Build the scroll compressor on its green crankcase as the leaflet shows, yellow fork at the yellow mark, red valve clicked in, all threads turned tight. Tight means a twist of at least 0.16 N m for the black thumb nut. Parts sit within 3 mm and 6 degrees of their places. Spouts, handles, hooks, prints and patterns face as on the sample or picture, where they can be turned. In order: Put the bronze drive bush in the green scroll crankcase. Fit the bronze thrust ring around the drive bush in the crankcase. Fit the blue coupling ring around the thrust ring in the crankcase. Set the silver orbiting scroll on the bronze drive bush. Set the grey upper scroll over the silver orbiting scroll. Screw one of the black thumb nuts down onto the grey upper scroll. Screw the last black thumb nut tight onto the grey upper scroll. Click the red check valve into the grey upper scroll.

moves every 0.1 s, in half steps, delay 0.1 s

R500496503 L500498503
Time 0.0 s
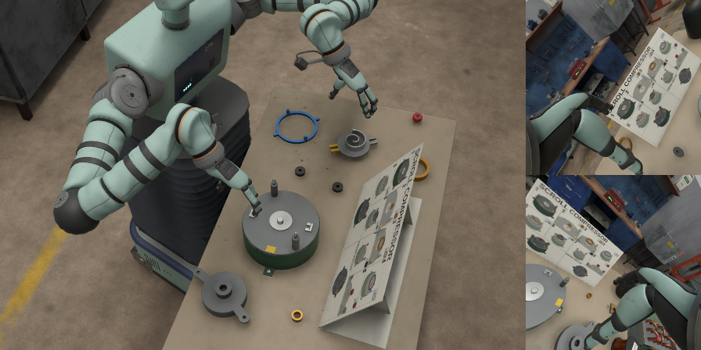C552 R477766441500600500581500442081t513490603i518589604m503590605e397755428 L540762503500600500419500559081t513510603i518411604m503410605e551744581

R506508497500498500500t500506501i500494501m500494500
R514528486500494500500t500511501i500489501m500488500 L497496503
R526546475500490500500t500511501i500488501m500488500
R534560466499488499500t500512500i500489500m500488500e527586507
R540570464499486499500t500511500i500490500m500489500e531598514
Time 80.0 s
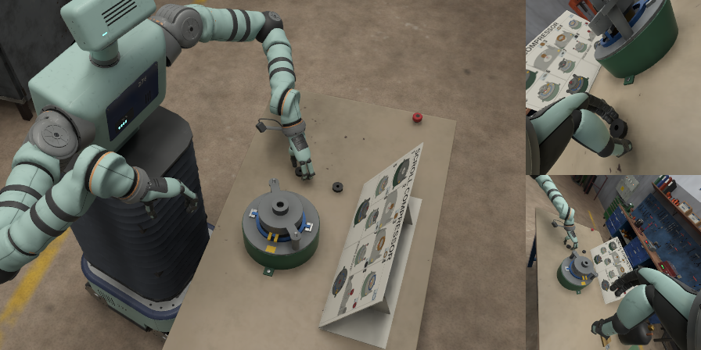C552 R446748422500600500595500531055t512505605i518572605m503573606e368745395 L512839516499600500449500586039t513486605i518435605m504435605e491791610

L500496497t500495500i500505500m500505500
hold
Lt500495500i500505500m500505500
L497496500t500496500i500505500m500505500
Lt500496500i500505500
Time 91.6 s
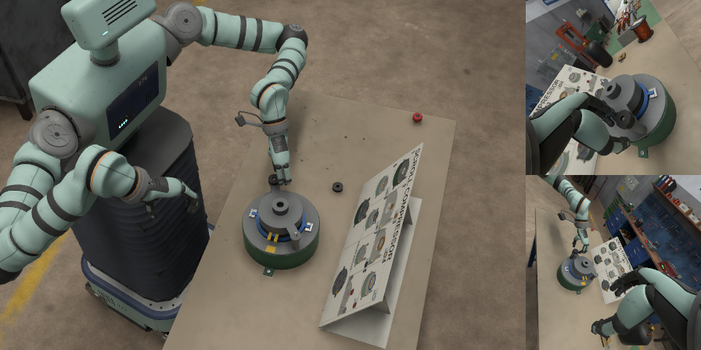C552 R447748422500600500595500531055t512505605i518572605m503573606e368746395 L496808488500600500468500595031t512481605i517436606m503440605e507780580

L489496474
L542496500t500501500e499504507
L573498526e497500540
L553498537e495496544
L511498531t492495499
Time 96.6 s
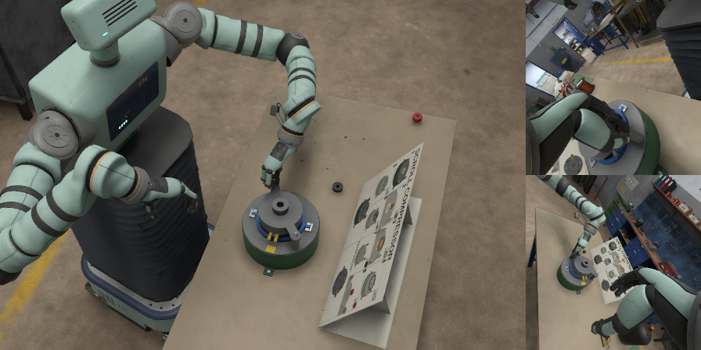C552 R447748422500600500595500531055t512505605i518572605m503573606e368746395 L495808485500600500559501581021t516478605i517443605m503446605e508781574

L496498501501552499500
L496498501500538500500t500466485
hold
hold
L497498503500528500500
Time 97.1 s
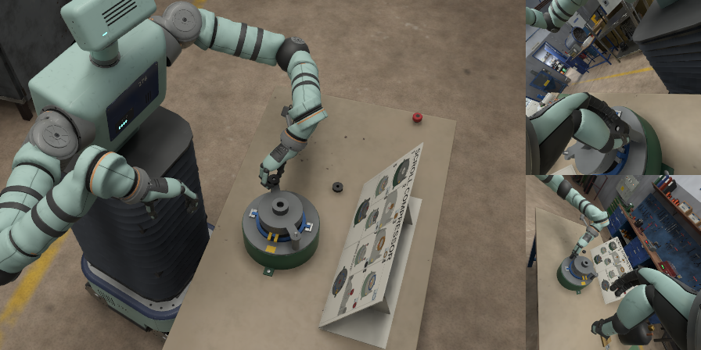C552 R447748422500600500595500531055t512505605i518572605m503573606e368745395 L495808485500600500577500563021t515478605i517444605m503445605e508781569

L497498500500554500500
L497498500500538500500
L497496500500512500500
Lt499466484
hold
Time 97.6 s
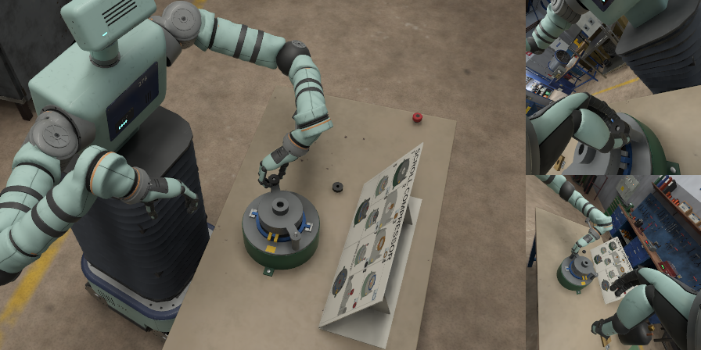C552 R447748422500600500595500531055t512505605i518572605m503573606e368746395 L495808485500600499591501541021t516478605i517443605m503446605e508779563

Lt498474490i500517494m501507497
L496496501501500499500t499491498i500506499m501502499
L497494503t500501500i500499500m500499500
Lt500501500i499498500
Lt500501500i500498500m500498500
Lt500501500i500498500m500497500
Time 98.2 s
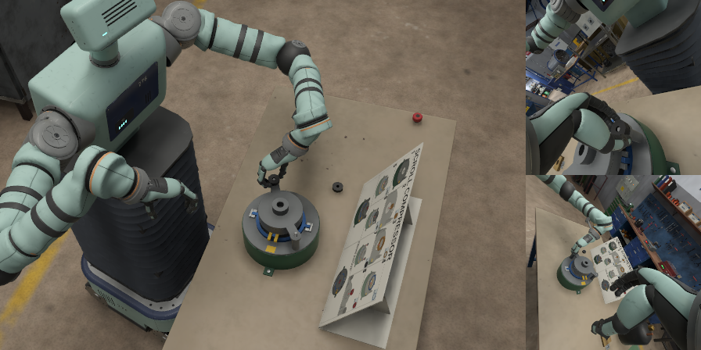C552 R446748422500600500595500531055t512505605i518572605m503573606e368745395 L495808485500600500591500541026t516481605i517442606m503444605e508778563

L499496501t499505499i500495500m500494500
L499492501t498510499i500490500m500489500
L499488501t497511499i500489500m500489500
L500480503t498507500i500493500m501492500
L500472503500498500500t498502500
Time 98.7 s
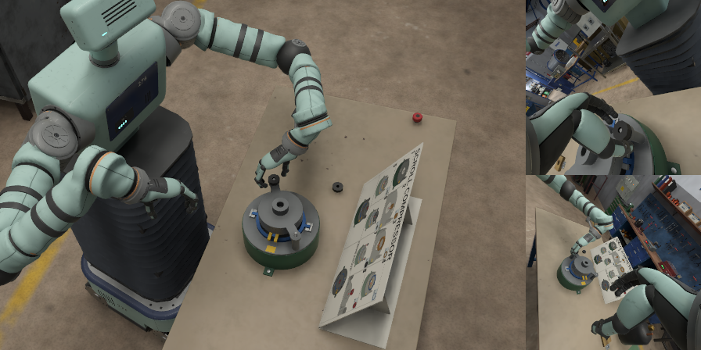C552 R446748422500600500595500531055t512505605i518572605m503573606e368746395 L495806485500600500591500541046t514490604i517431606m503433605e508778563

L504472504500490500500t499500500
L513476507500478500500
L528480514500466500500
L541484522500456500500
L549486524500450500500
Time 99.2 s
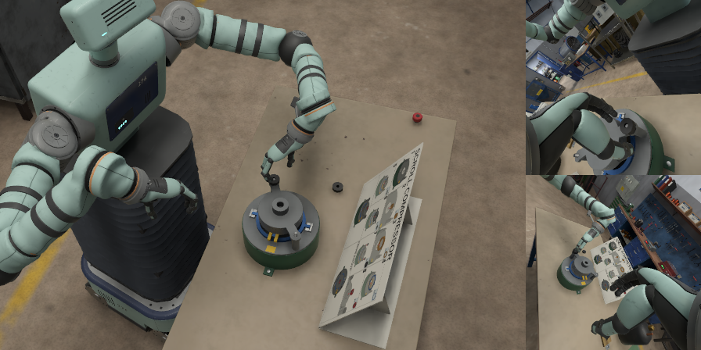C552 R446748422500600500595500531055t512505605i518572605m503573606e368746395 L500800487500600500581499559048t513491604i517430606m504431605e510774567

L554488526499450499500
L558488527499450499500
L558490527500450500500
L556494526500450500500
L555498524500450500500
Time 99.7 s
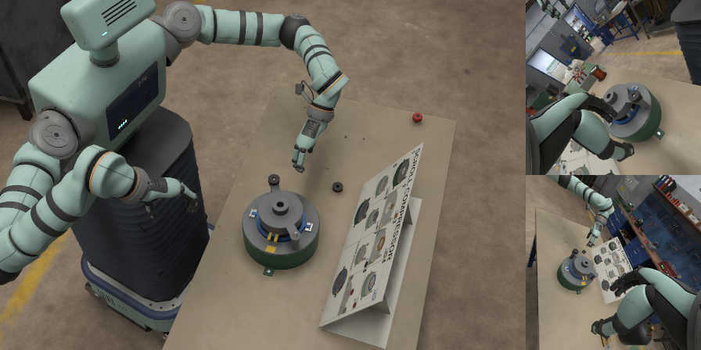C552 R446748422500600500595500531055t512505605i518572605m503573606e368746395 L516798494500600500543500590048t513491604i517430606m504431605e510771580

L551502523499448499500
L545508520499448499500e493506527
L538514519500450500500
L534522517500450500500
L531526514500448497500
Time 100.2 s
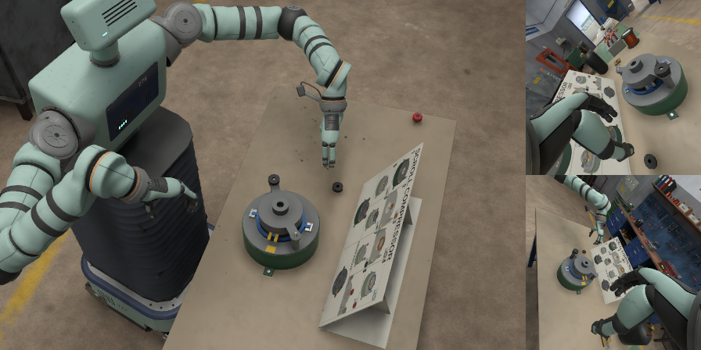C552 R446748422500600500595500531055t512505605i518572605m503573606e368746395 L529801499499600500495500600048t513491604i517430606m504431605e508771589

L525532512501450499500
L520536511500450500500
L515542510499448499500
L513546507499448499500
L508550506500450500500
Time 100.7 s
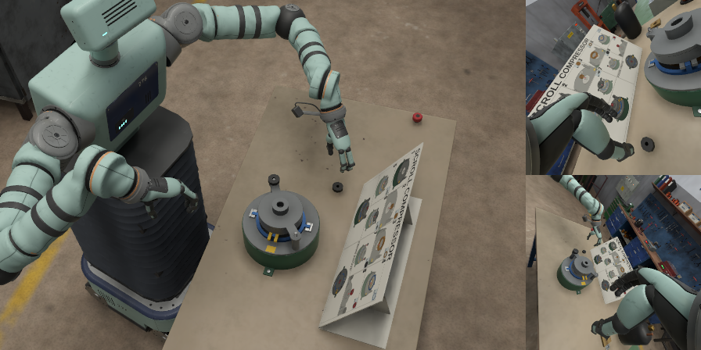C552 R446748422500600500595500531055t512505605i518572605m503573606e368746395 L536812501500600500448500585048t513491604i517430606m504431605e506773593

L506550503501452499500
L501550501501454499500
L499542501500462500500
L499530501499474499500
L499516501500486500500
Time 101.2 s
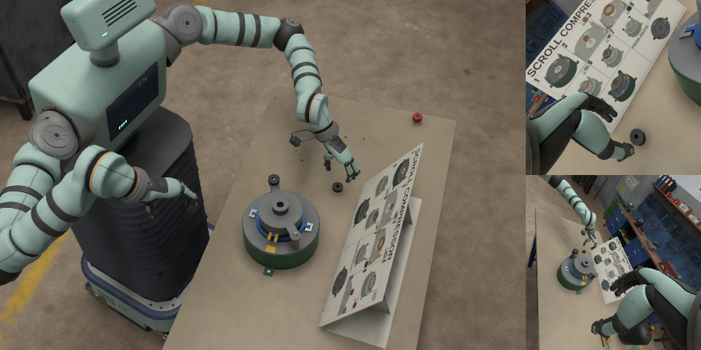C552 R447748422500600500595500531055t512505605i518572605m503573606e368746395 L537826502500600500418500557048t513491604i517430606m504431605e505781589

hold
hold
hold
L499504501499510499500t500495500i500504500m500504500
L499512501499520499500
L500518503500524500500t500499500i500501500m500501500
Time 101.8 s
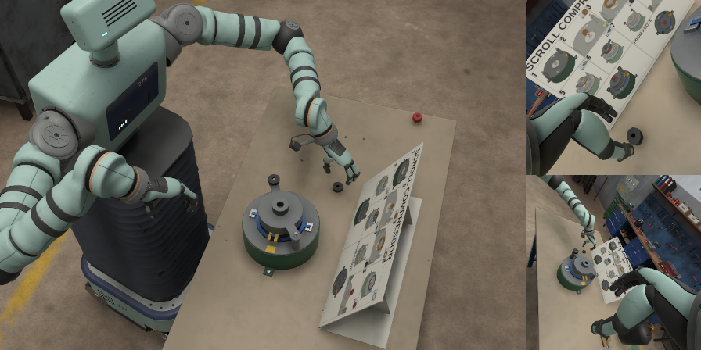C552 R446748422500600500595500531055t512505605i518572605m503573606e368746395 L537828502500600500417500556047t513491604i517431606m504431605e504783589

L501522501500526500500t500491499i500505499m500503499
L500528500499522499500t500499500i500502500m500501500
L499534501499516499500t500493499i500506499m500503499
L497530500500510500500t500502500i500499500m500500501
L499522501
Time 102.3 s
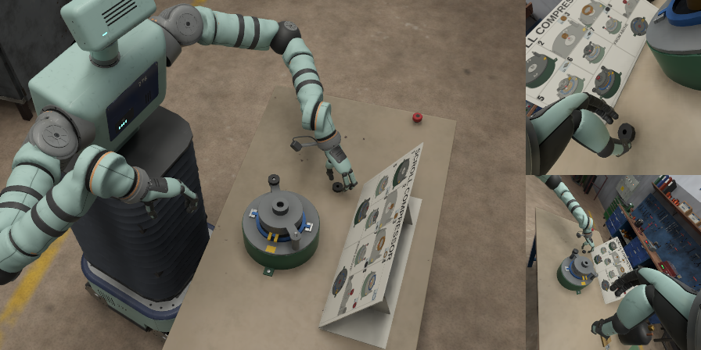C552 R446748422500600500595500531055t512505605i518572605m503573606e368746395 L537836502501600500431501572036t513484604i517436605m504435605e503786591

L499512501
hold
hold
hold
Lt500496500i500505500m500506499
hold
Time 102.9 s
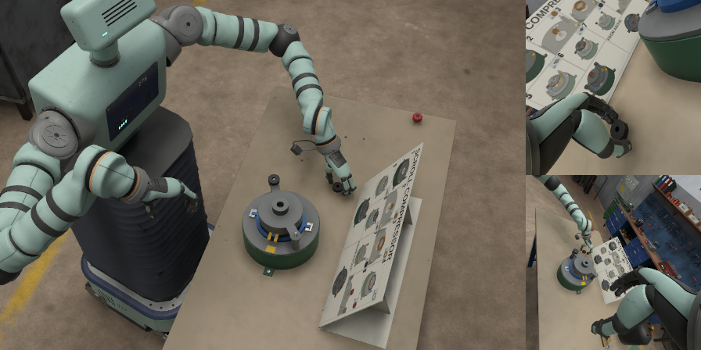C552 R446748422500600500595500531055t512505605i518572605m503573606e368746395 L537839502500600500432500574039t513486604i517435605m504435606e502787590

hold
Lt500496500i500504500m500505500
Li500504500
Li500504500m500504500
Lt500502500i500504500m500505500
